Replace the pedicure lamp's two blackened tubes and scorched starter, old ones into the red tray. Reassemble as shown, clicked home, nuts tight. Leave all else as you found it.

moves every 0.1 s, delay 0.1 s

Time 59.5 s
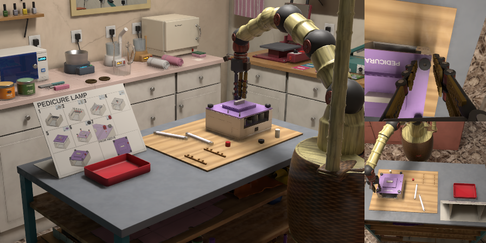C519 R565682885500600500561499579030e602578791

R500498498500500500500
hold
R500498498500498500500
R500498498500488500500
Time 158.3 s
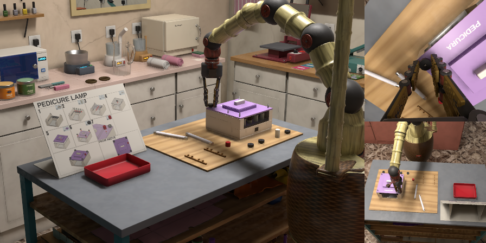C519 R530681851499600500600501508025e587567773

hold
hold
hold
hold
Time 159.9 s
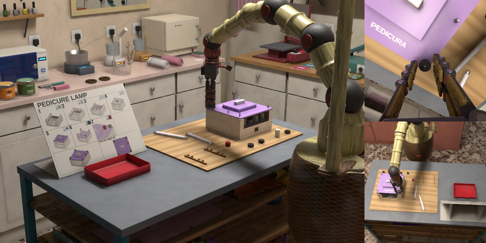C519 R530681852500600500461500408035e586568773

R501499498500561501500
R501498498500562501500
R501498499500562501500
R500498499500561500500
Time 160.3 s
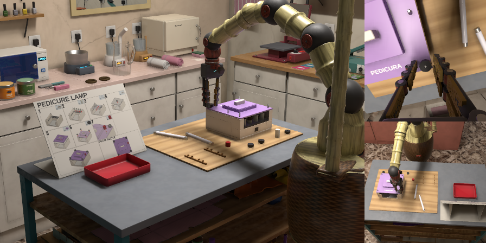C519 R530681851500600500408500460035e587567773

R500499499499561500500
R500498498500562501500
R501498499500562501500
R501498498500561501500
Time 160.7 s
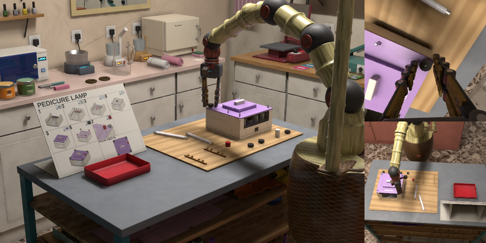C519 R530681852500600500410500544035e586568773

R501498499500561501500
R501498499500562500500
R501498498500562500500
R500498498500560501500
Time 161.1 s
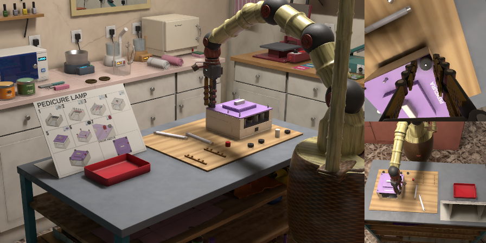C519 R530681852500600500486500599035e586568773

R500498498500549501500
R501498499500536501483
R501498499500520500500
hold
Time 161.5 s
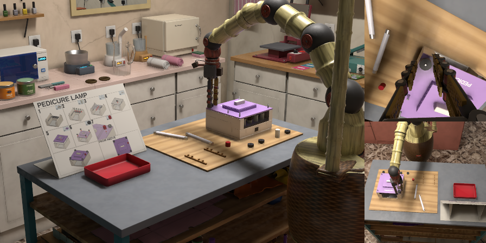C519 R530681851500600500539500592035e587567773

hold
hold
hold
hold
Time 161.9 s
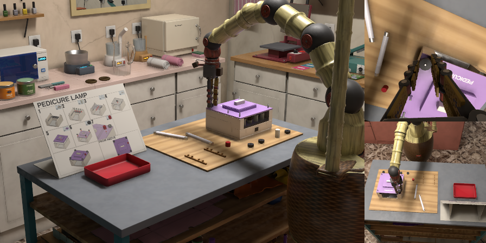C519 R530681851500600500540500592026e587567773

hold
R500498499500498500500
R500498499500488500504
R500498499500475500500
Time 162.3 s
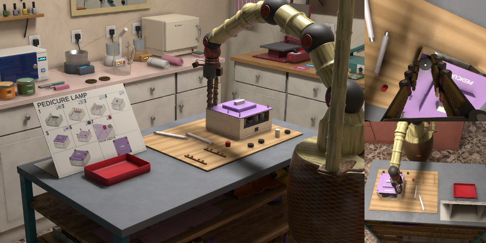C519 R530681851500600500534500594025e586568773

R500498499500459500500
R500498498500446500500
R500498498501440500500
R500498498501439500500
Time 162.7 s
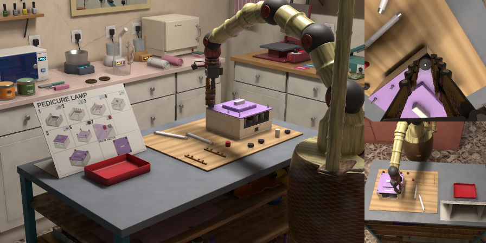C519 R530681852500600500467500594025e587567773

R500498498501438499500
R500498497500438499500
R500498497500438500500
R501498497500439500500
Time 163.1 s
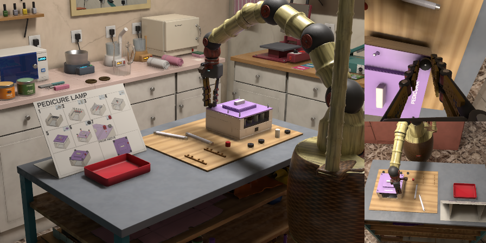C519 R530681852500600500411500546025e586568773

R501498496500438499500
R501498496500438499500
R501498496500438499500
R502498496500439499500
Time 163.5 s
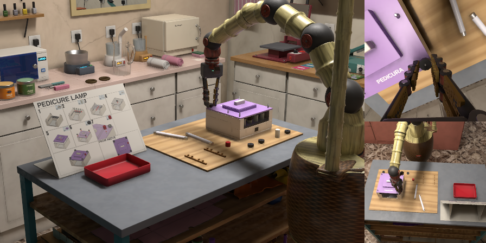C519 R530681852499600500408500462025e587567773

R502498496500439498500
R502498496500438498500
R502498497500438498500
R503498497500438499500
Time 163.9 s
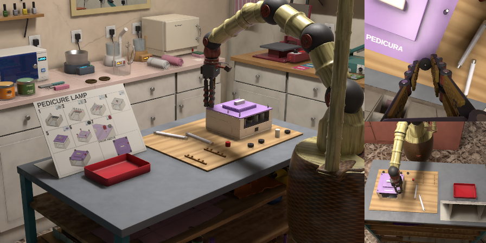C519 R529681852499600500469500405025e587567773

R503498497501438499500
R503498497501439499500
R503498498501439498500
R503498498501438498500
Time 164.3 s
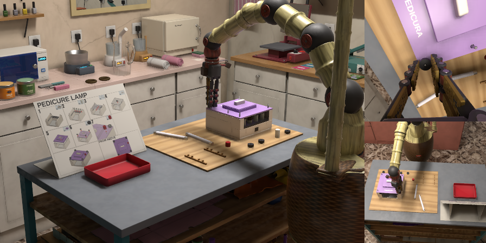C519 R529681852499600500561500421025e587567773

R503498498501438499500
R503498498500440499500
R502498499500451499500
R502499499500464499500
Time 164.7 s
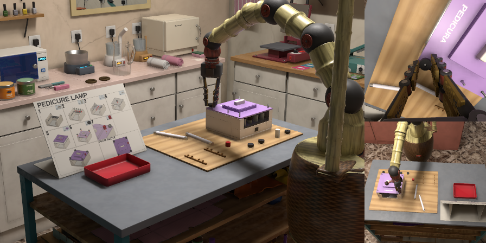C519 R530681851500600500599500490025e587567773

R502497499500480500500
R502496499500492500500
hold
R501497499
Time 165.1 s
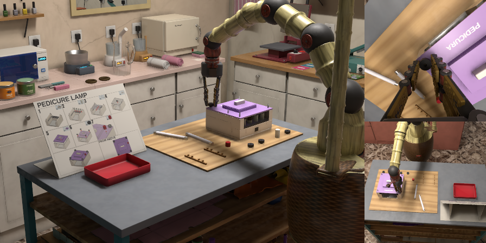C519 R530680851500600500600500508025e587567773

hold
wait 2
R501486499
R500474499501501500500
R493469499501504500500
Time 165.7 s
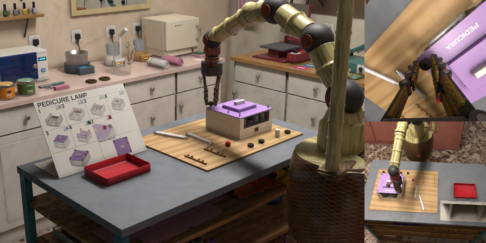C519 R530676852500600500600500507025e587565772

R484478497500507500500
R468498498499511500500
R457518499499515500500
R454537499500518500500
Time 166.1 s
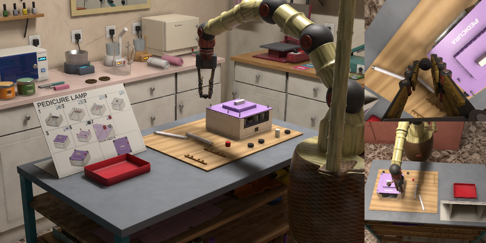C519 R521672851500600500600500496025e584567772

R458547499501519501500
R470553498501519501500
R481553498501517501500
R492548498501511501500
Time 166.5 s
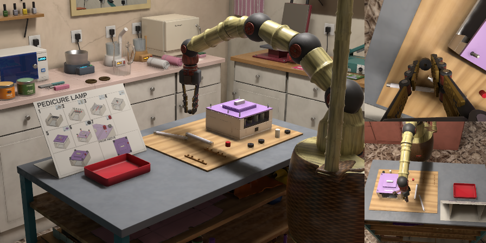C519 R506692851501600500595499470025e572584776

R498539499
R501527499
R501517499500500501500
R501507499
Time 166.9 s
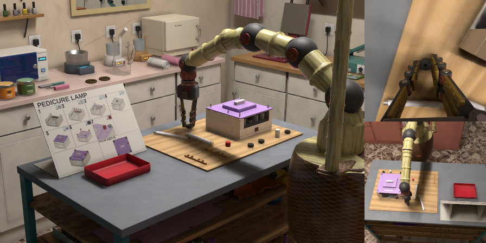C519 R504707851501600500593499464025e569594779

hold
hold
R501498499500500500510
hold
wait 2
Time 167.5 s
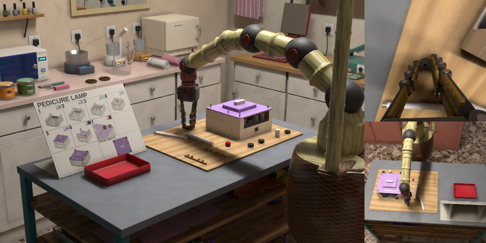C519 R504708851500600500593500464025e569595779

hold
hold
hold
hold
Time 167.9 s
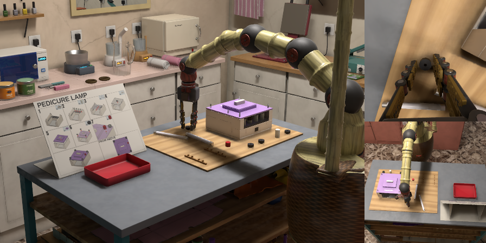C519 R504708851500600500593500464035e569595779

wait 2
R501486499
R501473499
R501460499
R502455498500500500495
R503450499500501500500
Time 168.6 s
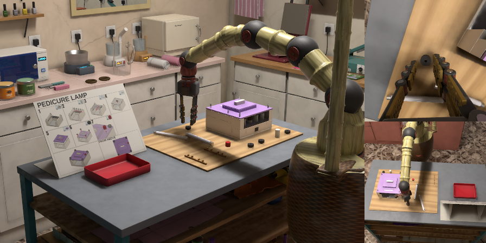C519 R504700851500600500593500464035e570590778

R508447499500503500500
R521447500500507500500
R535449501500511500500
R549457502499512500500
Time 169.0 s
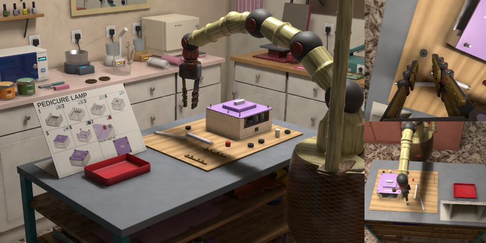C519 R507680851500600501592501460030e575578774

R558467502499512500500
R563478502499512499500
R565485502499513499500
R566492502499513499500
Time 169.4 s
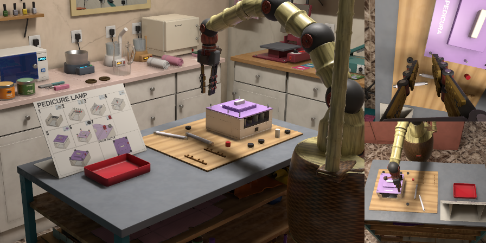C519 R529666852499600501583501445030e588562770

R565497503500512499500
R559502502500511499500
R550506501500509499500
R535509500500506499500
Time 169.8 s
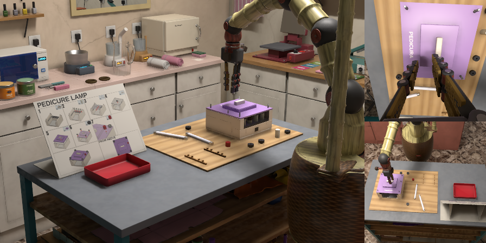C519 R557665854499600500571501430030e604553768

R521510500500503499500
R509507499
hold
hold
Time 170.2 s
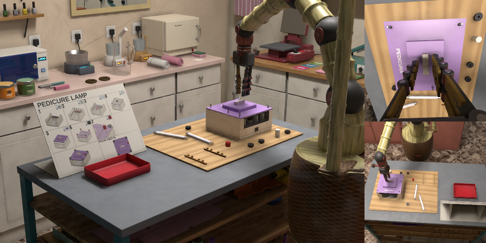C519 R565669855500600500569500427030e606553768

hold
R501498498
R500500498
R496505494
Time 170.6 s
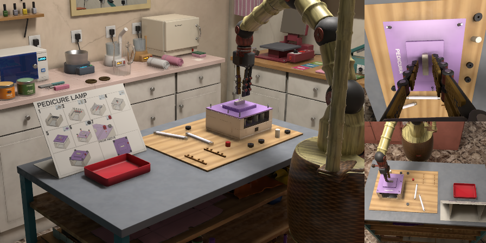C519 R565669854500600500569500427030e606553768

R492510490500501500500
R492513490
R495513493
R499514497
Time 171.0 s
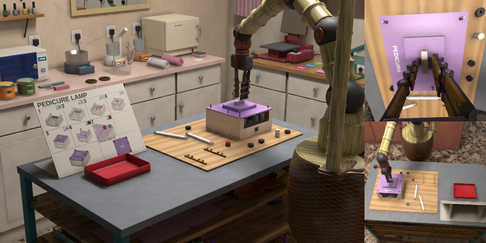C519 R563673852500600500568500427030e605554768

R501513498500500500470
R501508499
hold
hold
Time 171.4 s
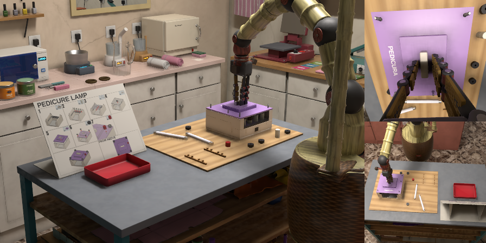C519 R562678851500600500568500427030e604556770

hold
hold
hold
hold
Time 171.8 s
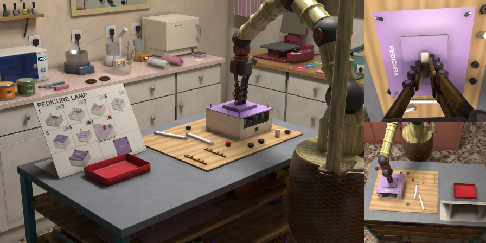C519 R562678852500600500568500427016e604556769

hold
hold
hold
hold
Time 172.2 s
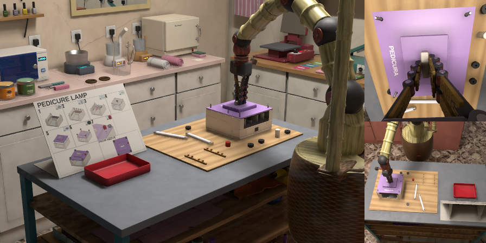C519 R562678852500600500568500427016e604556769

R500485498
R500472497
R497460491
R491460483
R479466467
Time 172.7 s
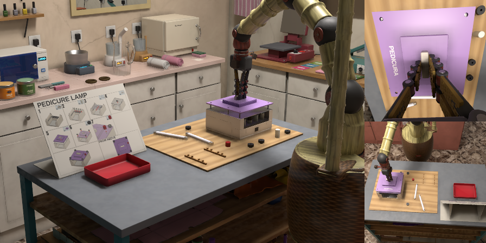C519 R562670851500600500568500427016e605552766

R469474453
R464484443
R463489441
R463494440
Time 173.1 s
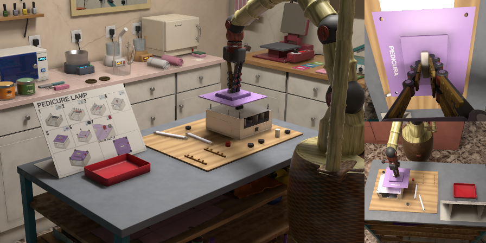C519 R549660831501600501568500427016e603543750

R463495441499500501500
R463498441
R463500441
R463502440
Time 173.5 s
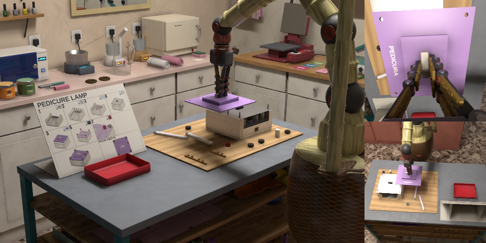C519 R534659807500600501568500426016e599539739

R463503440
R463503441
R463504442
R464506442
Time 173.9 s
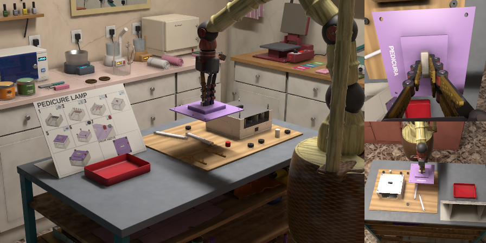C519 R521661786501600501568500426016e595538732

R464507441
R464508441
R463508442
R464509442
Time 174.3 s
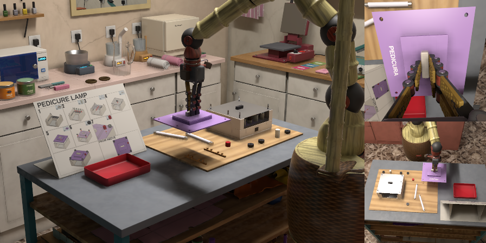C519 R506664762501600501568500426016e588540724

R464509442
R464511442498500501500
R463511443
R464513443
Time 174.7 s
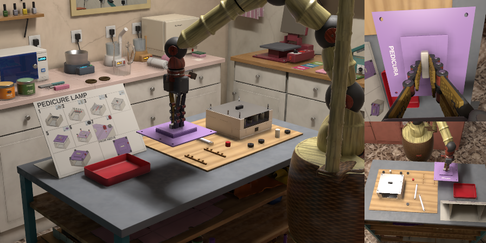C519 R489669736501600501568500426016e575546715

R464513443
R465514443
R464515443
R465517443
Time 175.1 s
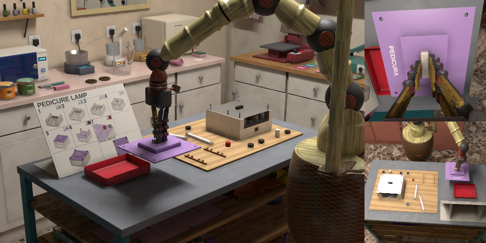C519 R474676712501600501568499426016e564554705

R465519444
R465521445
R466524446
R468529449
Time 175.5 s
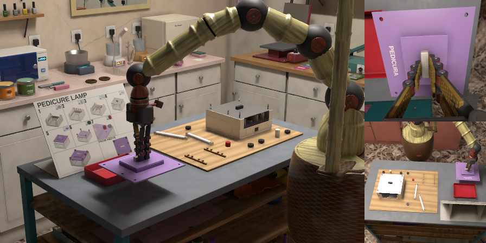C519 R460685690502600501568499426016e551567695

R471532454
R480534467
R489533481
R497526494
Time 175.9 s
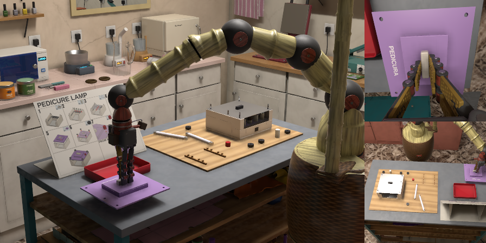C519 R450697674502600501568499426016e543579688

R501517499
R500507501
hold
hold
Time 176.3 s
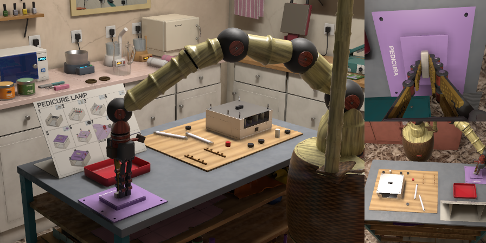C519 R449706672501600500568500426016e541584687

hold
R502498500
R502499500499500501514
hold
hold
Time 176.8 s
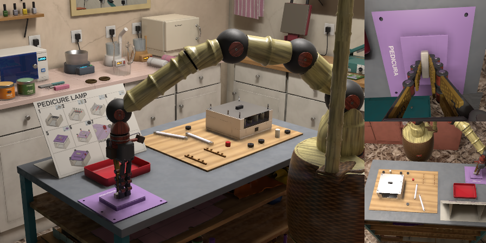C519 R449706672501600501568500426016e540585687

hold
hold
hold
hold
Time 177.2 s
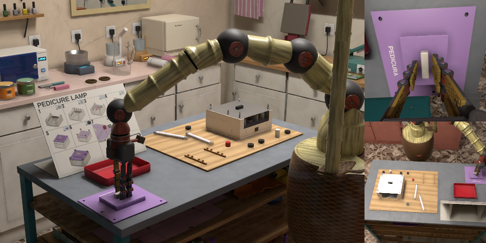C519 R449706672500600500568500426030e540584687

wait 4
R502497502
R503497502
hold
hold
